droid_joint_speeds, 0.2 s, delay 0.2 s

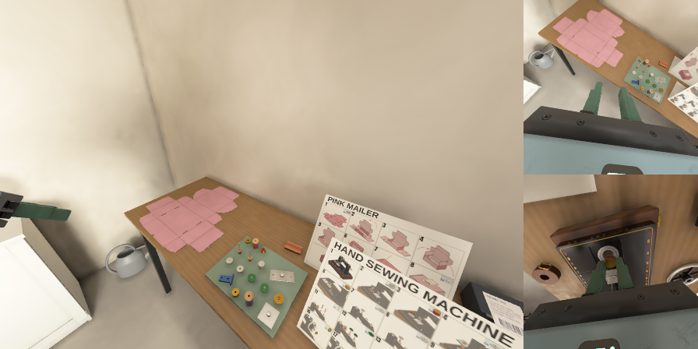R joints 91 105 -113 109 -108 69 -44, 190 -619 887, -13 -17 -98, 80 -59 -1, 20. L joints 68 102 -31 129 -82 65 21, 375 406 1248, 66 -17 -73, -24 -97 0, 30. Torso joints 508. Base. Camera 117 2 1464, 89 2 -45, 2 -100 0

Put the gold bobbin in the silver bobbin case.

[0.00, -0.02, -0.01, -0.03, 0.01, -0.01, -0.01, 0.86, 0.00, -0.01, 0.01, 0.00, -0.01, 0.01, 0.01, 0.72, 0.000, 0.000, 0.000, 0.00]
